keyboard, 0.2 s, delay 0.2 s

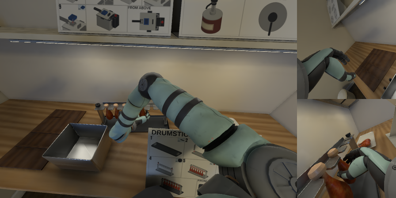R -26 457 437, 3 27 96, 100 1 -4, 34, tips 13 16 105, 20 63 105, 5 63 106. L -445 182 183, -13 97 21, 92 20 -32, 36, tips 13 -15 104, 20 -64 105, 5 -64 105. Base. Head -27 36. Camera 1469, 1 62 78, 100 -2 0

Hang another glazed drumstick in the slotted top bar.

R> d6 r19 s23 k3 j1 z4 thumb 0 -2 0 index 0 2 0 middle 0 2 0
